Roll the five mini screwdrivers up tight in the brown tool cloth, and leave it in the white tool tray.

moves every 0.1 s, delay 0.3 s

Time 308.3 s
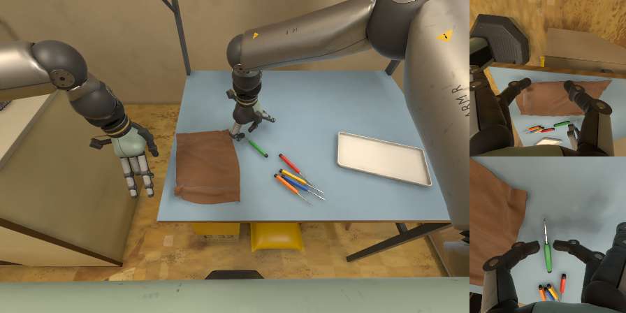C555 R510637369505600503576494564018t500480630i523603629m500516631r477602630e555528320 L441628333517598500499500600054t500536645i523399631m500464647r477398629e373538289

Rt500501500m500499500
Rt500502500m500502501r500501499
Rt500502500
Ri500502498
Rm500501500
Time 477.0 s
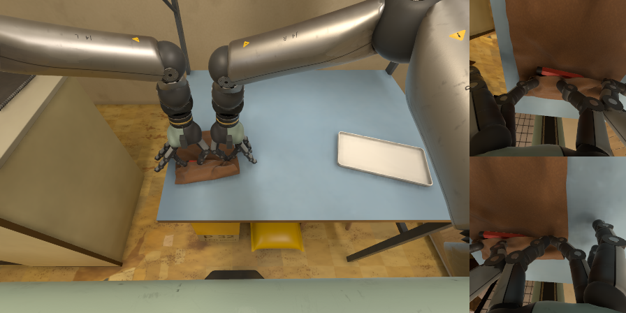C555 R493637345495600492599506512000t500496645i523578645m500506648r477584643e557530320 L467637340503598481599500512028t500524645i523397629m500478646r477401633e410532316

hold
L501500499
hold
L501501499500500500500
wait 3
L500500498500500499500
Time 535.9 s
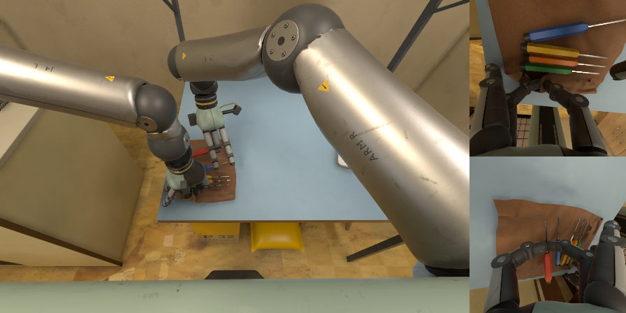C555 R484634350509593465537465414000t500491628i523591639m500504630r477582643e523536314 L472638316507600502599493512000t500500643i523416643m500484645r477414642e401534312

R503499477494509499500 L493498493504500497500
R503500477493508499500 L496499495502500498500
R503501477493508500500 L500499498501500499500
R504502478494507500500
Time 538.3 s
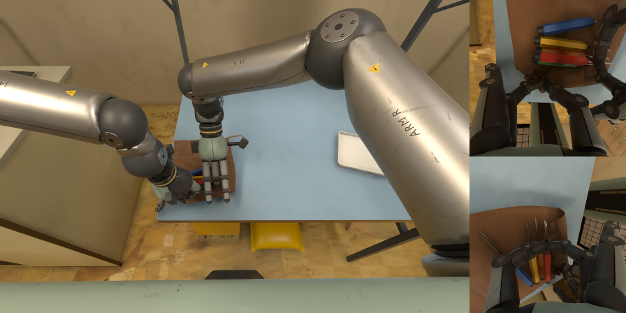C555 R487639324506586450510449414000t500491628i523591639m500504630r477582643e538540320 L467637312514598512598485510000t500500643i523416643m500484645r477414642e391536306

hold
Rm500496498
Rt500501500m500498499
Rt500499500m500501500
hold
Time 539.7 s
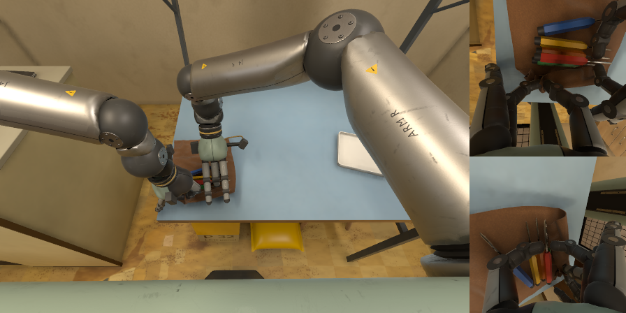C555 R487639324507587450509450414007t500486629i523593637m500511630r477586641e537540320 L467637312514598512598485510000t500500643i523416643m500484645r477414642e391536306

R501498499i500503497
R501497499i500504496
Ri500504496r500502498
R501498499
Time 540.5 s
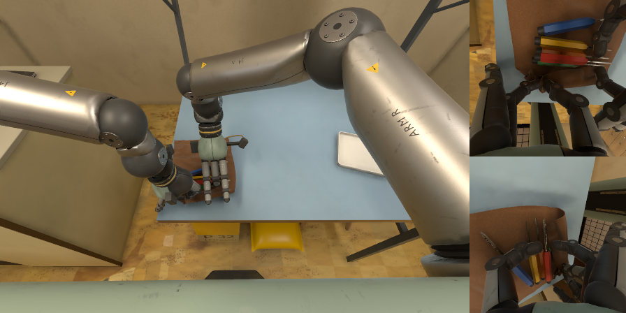C555 R487638324507587450509450414013t500483628i523599633m500514631r477600631e537539320 L467637312514598512598485510000t500500643i523416643m500484645r477414642e391536306

R501491503
R500490505
R500492509503497501500
R500494513508494502500
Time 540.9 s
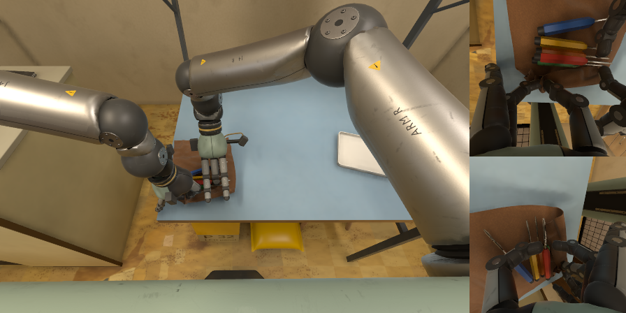C555 R487637325506587451509450414012t500484628i523599633m500514631r477600631e537538320 L467637312514598512598485510000t500500643i523416643m500484645r477414642e391536306

R500497516512492503500
R500499518513491504500
R500501517513491504500
R500502515512491504500
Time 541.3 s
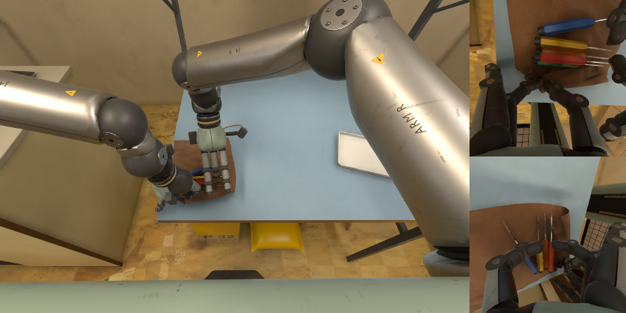C555 R486634330508590458515457411012t500484628i523599633m500514631r477600631e536535319 L467637312514598512598485510000t500500643i523416643m500484645r477414642e391536306

R500504510509494503500
R500506505506497502500
R501508503504498501500
R501508502503498501500
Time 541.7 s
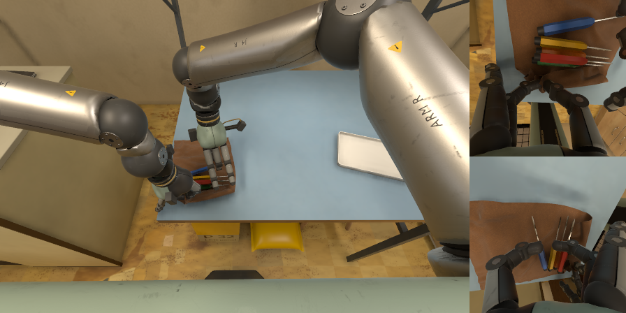C555 R486635338507596474528473408012t500484628i523599633m500514631r477600631e538531318 L467637312514598512598485510000t500500643i523416643m500484645r477414642e391536306

R501505501
R501502500
hold
hold
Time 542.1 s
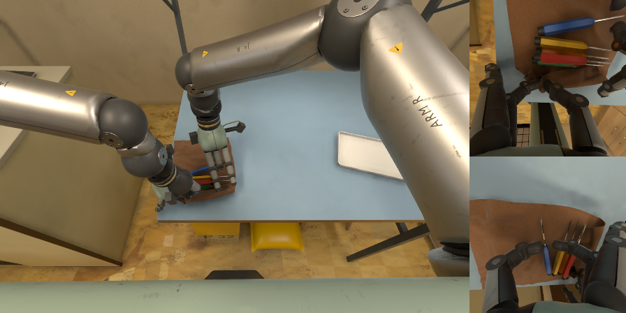C555 R486638340506598481533480408012t500484628i523599633m500514631r477600631e539532319 L467637312514598512598485510000t500500643i523416643m500484645r477414642e391536306

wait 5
R501501499499500499500
R501504499497501499500
R501506499496501499500
R501506499497500498500
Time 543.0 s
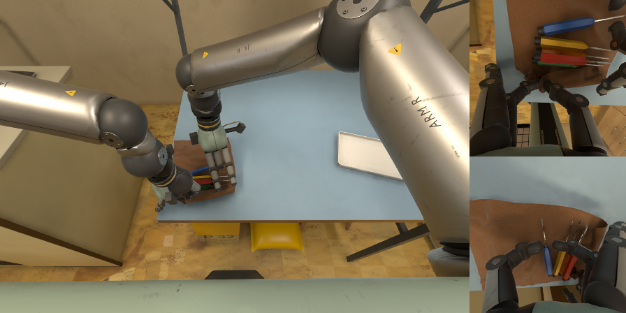C555 R486639340506598481533480408012t500484628i523599633m500514631r477600631e539532319 L467637312514598512598485510000t500500643i523416643m500484645r477414642e391536306

R501504498498500499500
R501503498
R501502499500500500500
R501502499
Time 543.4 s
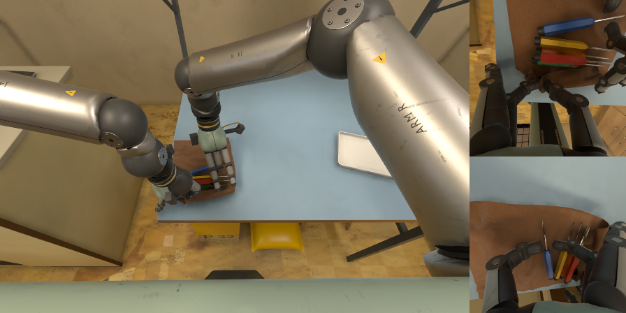C555 R486641340508597477531475408012t500484628i523599633m500514631r477600631e536535319 L467637312514598512598485510000t500500643i523416643m500484645r477414642e391536306

hold
hold
hold
Rt500503501m500497500r500502498
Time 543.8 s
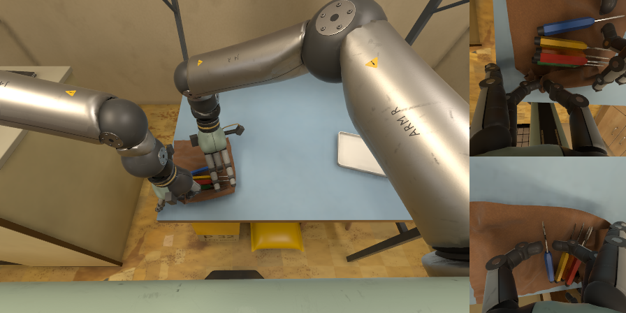C555 R486642340508597476531474409012t500484628i523599633m500514631r477600631e535536319 L467637312514598512598485510000t500500643i523416643m500484645r477414642e391536306

Rt500504500m500495500
Rt500504500
Rt500504500m500495500
Rt500504500m500495500
Rm500495500
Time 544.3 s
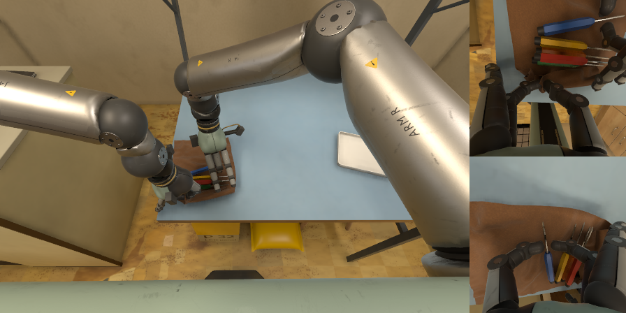C555 R486643340508597476531475408007t500486629i523599633m500511631r477600632e535536319 L467637312514598512598485510000t500500643i523416643m500484645r477414642e391536306

Rt500504500m500495500
Rt500504500m500495500
R501500499t500499500m500499500
Rt500502498i500503497m500495497r500502498
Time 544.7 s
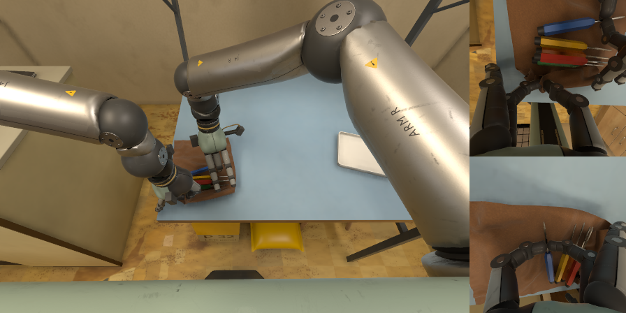C555 R486643340508597476531475408000t500490629i523599633m500506631r477600632e535536319 L467637312514598512598485510000t500500643i523416643m500484645r477414642e391536306

Rt500504497i500499500m500493496r500499501
Ri500497502r500496503
Ri500496503r500495504
R501498499r500495504
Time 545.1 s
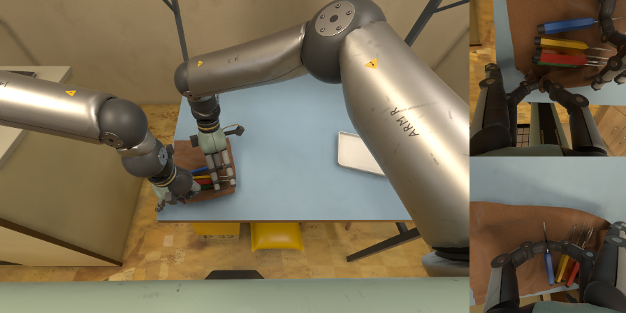C555 R486643340508597476531474409000t500490629i523598633m500505631r477599632e535536319 L467637312514598512598485510000t500500643i523416643m500484645r477414642e391536306

R501495499i500499500r500494504
R501493499r500496503
R501493499
R501491498498501500500i500503498r500497502
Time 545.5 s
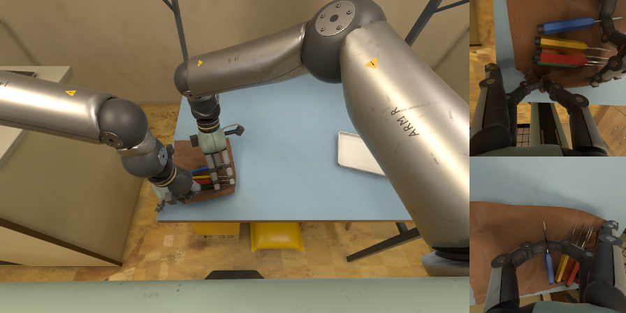C555 R486643340508597476531475409000t500490629i523591639m500505631r477595636e535536319 L467637312514598512598485510000t500500643i523416643m500484645r477414642e391536306

R501489497496503501500r500499501
R500488497496504501500
R501488497495504501500
R501490497496502501500
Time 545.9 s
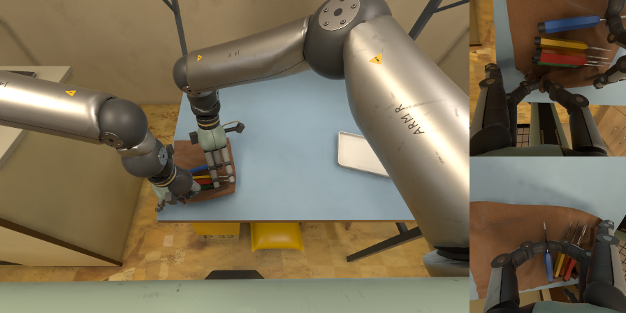C555 R486639340508596474530473409000t500490630i523587641m500505631r477590639e535534318 L467637312514598512598485510000t500500643i523416643m500484645r477414642e391536306

R501495498498501500500
R501498499
hold
hold
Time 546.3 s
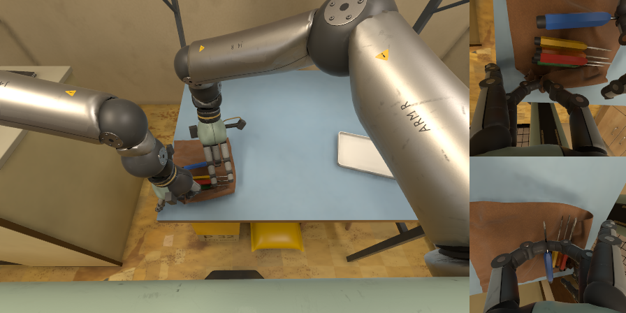C555 R485635339505595468527468409000t500490630i523589640m500505631r477590639e536533318 L467637312514598512598485510000t500500643i523416643m500484645r477414642e391536306

R502500498499500500500
R502499493494503499500
R502499488490507497500
R502499486488509496500
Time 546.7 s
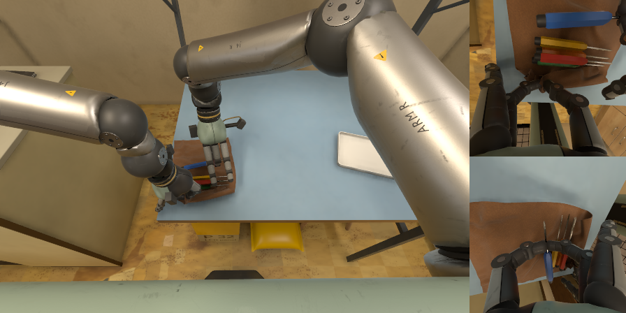C555 R486635339506594468526467409000t500490630i523589640m500505631r477590639e536533318 L467637312514598512598485510000t500500643i523416643m500484645r477414642e391536306

R502498486487508496500
R501499487489507496500
R502500488491505497500e486504495
R503501490493503498500
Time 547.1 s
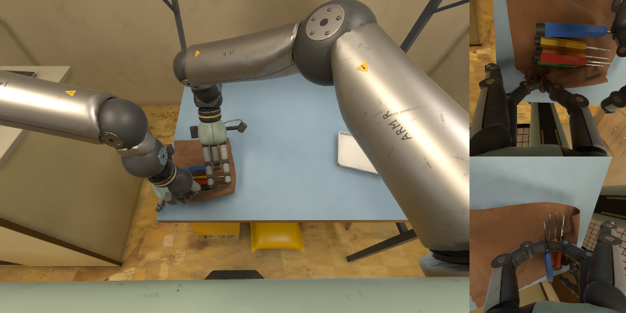C555 R486635335506589455517455412000t500490630i523589640m500505631r477590639e532536318 L467637312514598512598485510000t500500643i523416643m500484645r477414642e391536306

R503501492495502499500
R502502493496501499500
R502502494497501499500
R501502495
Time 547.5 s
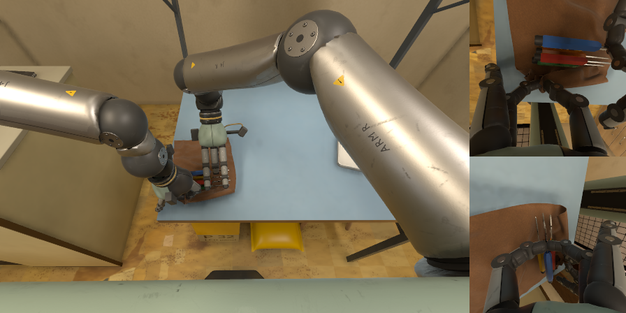C555 R486635330506581442508442419000t500490630i523589640m500505631r477590639e527539316 L467637312514598512598485510000t500500643i523416643m500484645r477414642e391536306

hold
hold
hold
hold
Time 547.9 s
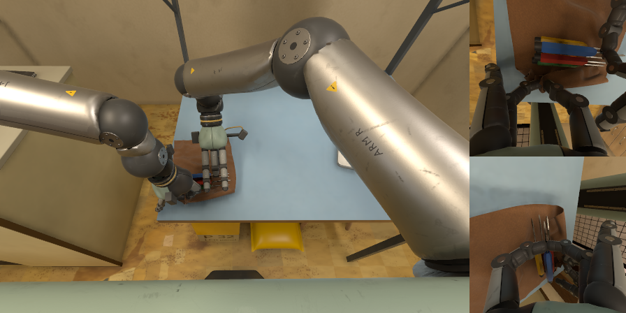C555 R487636328506579439506439421000t500490630i523589640m500505631r477590639e526541316 L467637312514598512598485510000t500500643i523416643m500484645r477414642e391536306

R501499498
R501500498
R501501498500501500500
R501503498
R501503498500501499500
R501503498500501499500
R501502498
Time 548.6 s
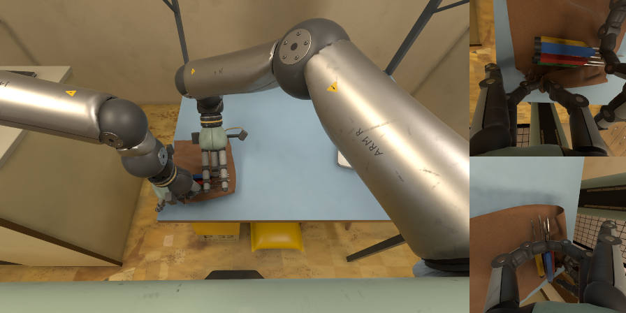C555 R486636328505579439505439421000t500490630i523589640m500505631r477590639e526541316 L467637312514598512598485510000t500500643i523416643m500484645r477414642e391536306

R502501499
R502501499
R501501499
hold
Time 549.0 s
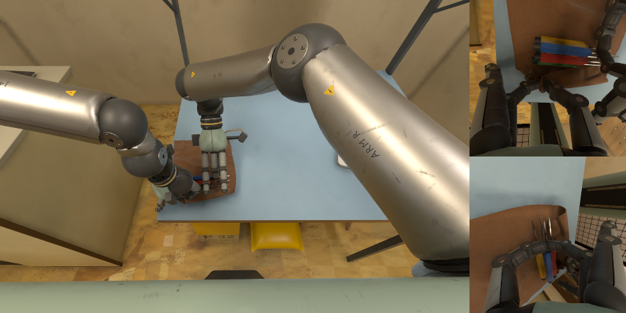C555 R486638328506579439504438421000t500490630i523589640m500505631r477590639e526542316 L467637312514598512598485510000t500500643i523416643m500484645r477414642e391536306

R501500498
hold
hold
hold
Ri500503498r500501499
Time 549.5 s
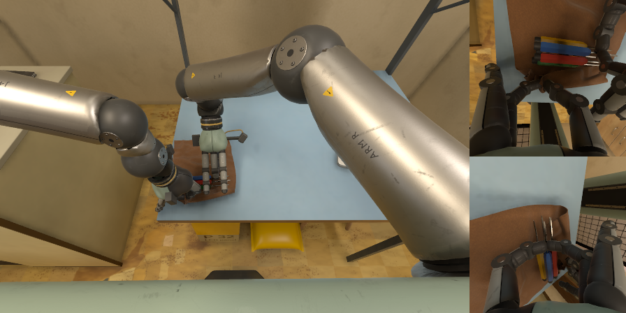C555 R486639328506579439504438421000t500490630i523589640m500505631r477590639e525543316 L467637312514598512598485510000t500500643i523416643m500484645r477414642e391536306

Rt500502498i500504497m500498497r500504497
R501498499t500497499i500510492m500505499r500509493
Rt500494500i500508494m500509499r500511491
R501499498t500493500i500508494m500510500r500508494
Rr500506495
Rt500497500i500504496m500503501
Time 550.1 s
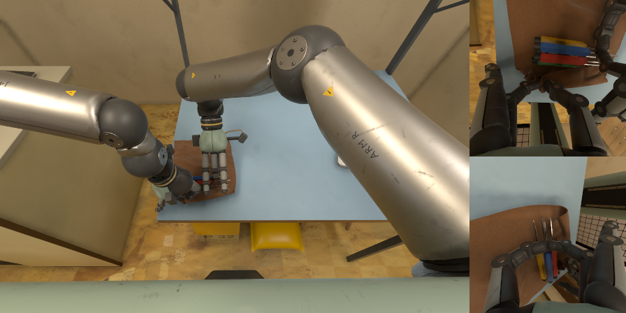C555 R486639328506579439504438421000t500490629i523591638m500505631r477593637e525543316 L467637312514598512598485510000t500500643i523416643m500484645r477414642e391536306

Ri500504496m500501500r500501499
hold
R501498499
Ri500504496
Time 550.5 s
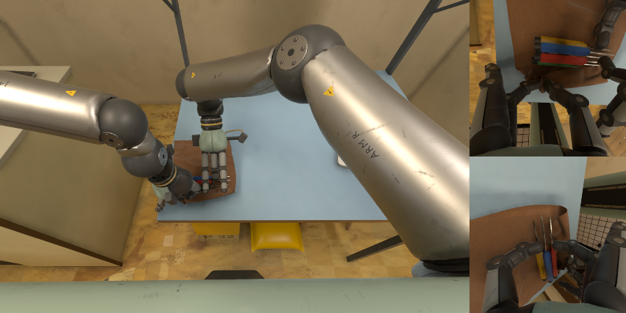C555 R486638328506579439504438421013t500484629i523599633m500515631r477602630e526543316 L467637312514598512598485510000t500500643i523416643m500484645r477414642e391536306

R501497499
R501497499
R502497499
R502497499
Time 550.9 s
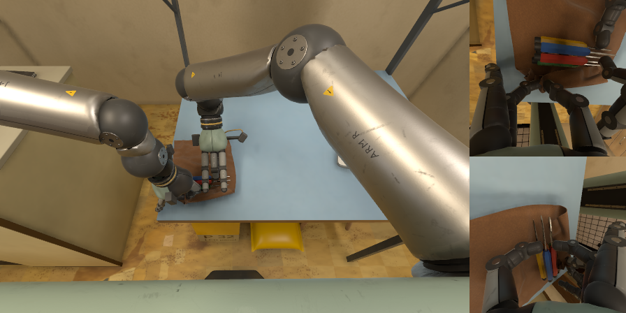C555 R486638328506579439504438421013t500484629i523598634m500515630r477602629e525543316 L467637312514598512598485510000t500500643i523416643m500484645r477414642e391536306

R501495500i500504497
R500492500
R501490500
R502488500i500504496
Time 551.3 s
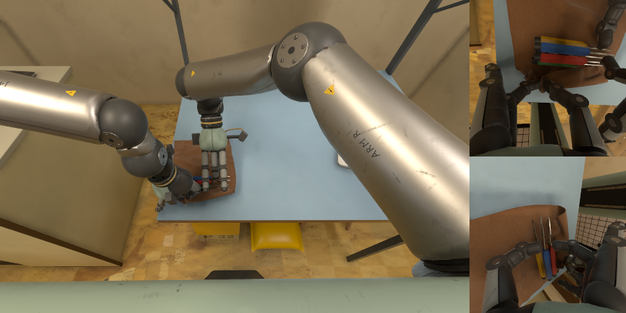C555 R487637328506579439504438421013t500484629i523597634m500515630r477602629e526542316 L467637312514598512598485510000t500500643i523416643m500484645r477414642e391536306

R505489497504499501500
R509490494509498503500i500504497
R512492491513496505500
R514492490516495506500e555483509
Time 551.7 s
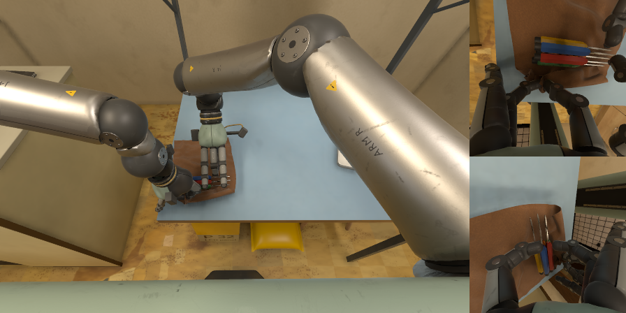C555 R486633329506579439504438421013t500484629i523600632m500515630r477602629e525539316 L467637312514598512598485510000t500500643i523416643m500484645r477414642e391536306

R514492489517496507500i500501499e552483504
R513493488517496507500
R513494488517495507500
R514494489517495507500
